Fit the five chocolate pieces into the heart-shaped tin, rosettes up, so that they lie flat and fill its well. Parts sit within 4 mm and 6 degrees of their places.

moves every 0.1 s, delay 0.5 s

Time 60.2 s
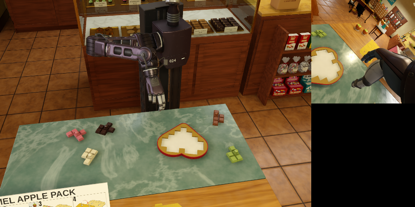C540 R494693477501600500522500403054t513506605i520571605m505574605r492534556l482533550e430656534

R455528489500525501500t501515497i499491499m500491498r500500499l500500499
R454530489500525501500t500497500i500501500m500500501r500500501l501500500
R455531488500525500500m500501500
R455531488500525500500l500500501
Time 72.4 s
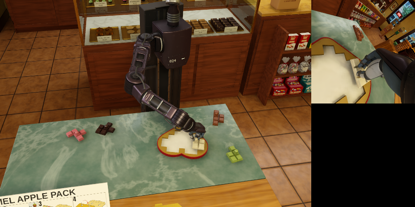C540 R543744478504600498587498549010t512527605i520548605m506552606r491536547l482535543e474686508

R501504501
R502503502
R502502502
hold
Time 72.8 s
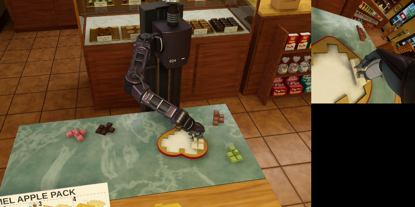C540 R542745479503600495585500553010t512527605i520548605m506552606r491536547l482535543e473687508

R501500501
R501500501
hold
hold
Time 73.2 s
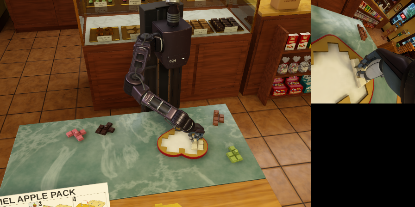C540 R542747480503600495585500553010t512527605i520548605m506552606r491536547l482535543e473688508

Rt500505498i500499499m500496498
R501499501t500501500i500501500m500500501
Rt500498500i500502500m500502500
R500497501t500496500i500504500m500504500
R500490502t500491499i501512500m500510499r500500501l500500501
R499482502t500491499i500512500r500500503l501498502e495488500
R494480503500504500500t500494499i500508500m500505499r500498505l500498504e489485500
R485483505500509500500t500498500r500499503l500499503
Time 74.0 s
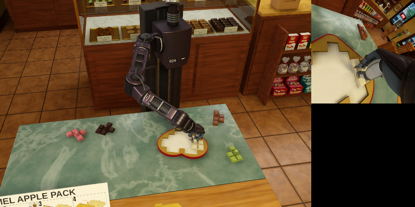C540 R542747479503600495585500553012t513526605i520549605m506553607r491536547l482535543e474688508

R470489507501517501500r500499504
R457496510501525501500t500501500r500499504l501500501
R451499513501529500500l501500501
R448499514501531500500l500500501
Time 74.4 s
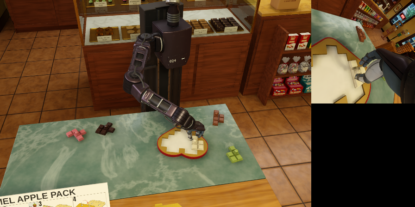C540 R541741480503600495586500551032t513517604i520561605m506562605r491535550l482533545e471684508

R446499514501532500500l500500501e444490538
R446500514501532500500l500500501
R447500515501532500500l501500501
R448500514501532500500l501500501
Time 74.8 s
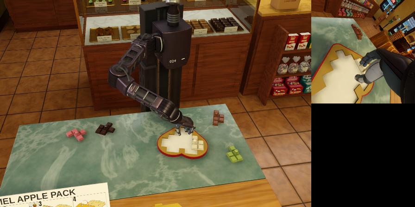C540 R521739484501600495599500515031t513517604i520561605m506562605r491534555l482533547e449679515

R447499513502532500500l500500502
R447499513502532500500
R448500513501532500500l500500501
R447500513501532500500e480513553
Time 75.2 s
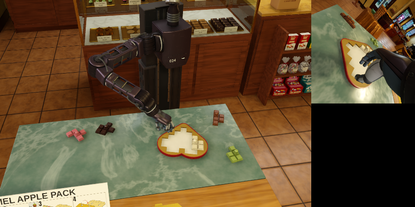C540 R501739489499600496596500473031t513517604i520561605m506562605r491534555l482533548e427678533

R447500512501532500500e486514550
R447500512501532500500e490512548
R447500512500531500500e494511546
R448500512500531500500e497510542
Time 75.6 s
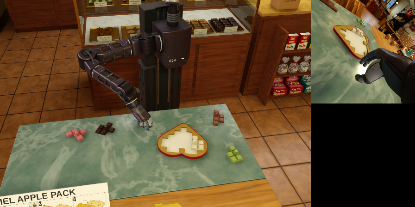C540 R477739495499600498573500431031t513517604i520561605m506562605r491534555l482533550e413682555

R453502511500529499500e500508533
R460505509501524500500e501507524
R474508506501516500500
R487510503500508500500
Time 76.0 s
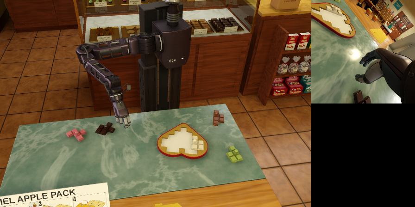C540 R451739501499600499527499404031t513517604i520561605m506562605r491534555l482533550e408688577

R496507501
R500503500
hold
hold
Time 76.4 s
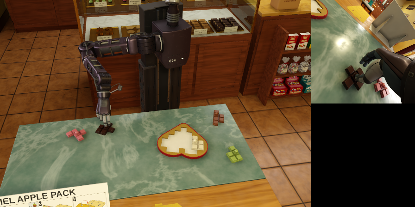C540 R437741504500600500498500400031t513517604i520561605m506562605r491534555l482533550e408691588

hold
hold
R502500499
hold
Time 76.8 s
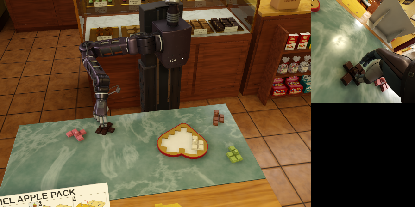C540 R435743504500600500496500400031t513517604i520561605m506562605r491534555l482533550e408691589

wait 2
R502509500t500505500i500495500m500495500
R502517500
R501516500i500495500m500495500
R501510500t500504500i500495500m500495500
R501505500t500504500i500495500m500495500
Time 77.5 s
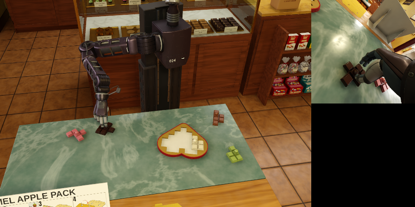C540 R435743504500600500496500400031t513517604i520561605m506562605r491534555l482533550e408691589

Ri500495500m500495500
Rt500504500i500495500m500495500
Rt500504500i500495500m499500500
Rt499500500
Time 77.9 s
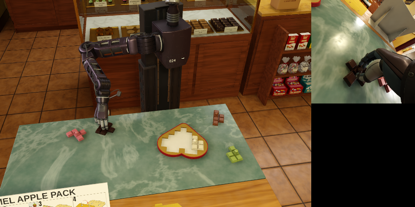C540 R435749504500600500496500400020t513523604i520555605m506555605r491534555l482533550e408692588

Rt500505498i499498499m500497499
Rt501510497i499497498m500495498r500500498l501500498
Rt501511497i499496498m500495498
Rt501508498m500496499r500500497l501500498
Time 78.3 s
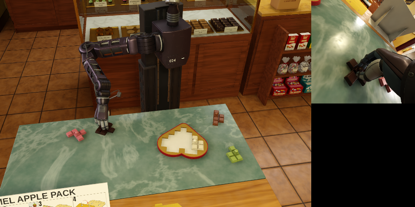C540 R435749504500600500496500400013t513525605i521549606m505552605r491534555l482533550e408692588

Rl501500498
R501498500r500500498
R502489500i499497499r500500498l500500498
R504479499501499500500e500499500
R512472498500494501500r500500498l500500498e499496498
R523471497500488501500e498493493
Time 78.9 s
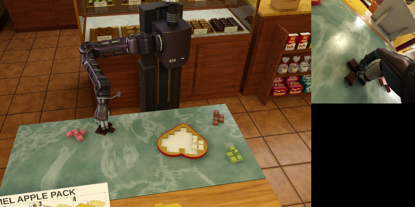C540 R435749504500600500496500400011t513526604i520549605m505551605r491534552l483533547e408692588

R538481496500481500500t501510497i499496498m499495497r500501498l500501498e499492482
R549492495500474500500t501511496i499495498r500501498e500494474
R555498494500470500500m500494497
R557500493499470500500t501511497r500501499l500501499
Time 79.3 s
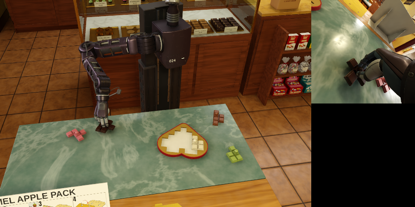C540 R437741504500600500500500400011t513526604i520549605m505551605r492533551l482533546e408691588

R558501494499470499500r500501499
R558500494500469499500
R558500494500469499500
R557500494499470499500
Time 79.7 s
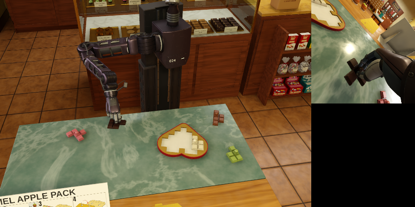C540 R456736502499600500535500406010t513527604i520549605m505550605r492534548l482534544e408687577

R557500494499470499500
R557499494499469499500
R557500494500469499500e538489450
R557500494500470500500e543488451
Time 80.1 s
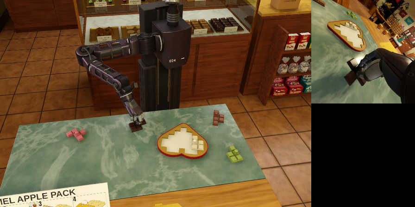C540 R481737499500600499573499431010t513527604i520549605m506550605r492535547l482535543e412682556

R555499494499471500500
R552500496499472499500
R543506497500477498500
R530513498500484499500
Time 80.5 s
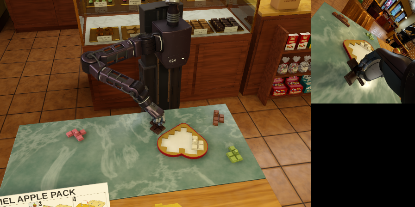C540 R505737497502600499596498471010t513527604i520549605m506550605r492535547l482535543e426678533

R515515500499492499500
R504514501499497500500
R500508501
hold
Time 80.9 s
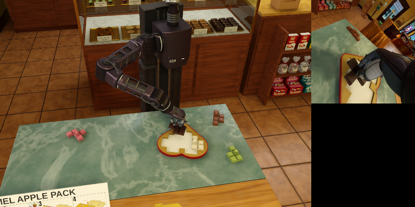C540 R529739494503600500599497513010t513527604i520549605m506550605r492535547l482535543e446678517

hold
hold
hold
hold
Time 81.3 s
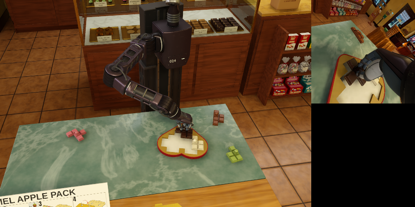C540 R531744494503600500598497518010t513527604i520549605m506550605r492535547l482535543e451681515

R500499502
R499499503
hold
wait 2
R501501501498499500500
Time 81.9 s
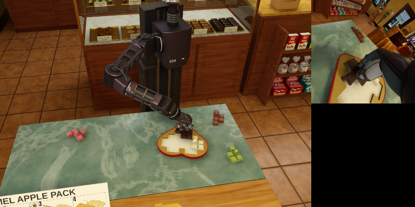C540 R531744494503600499598497518010t513527604i520549605m506550605r492535547l482535543e450681515

R501502502496498501500
R500503502496498501500t500511496i499496499r500501499
R500504502497499501500
R500505502
R501504501
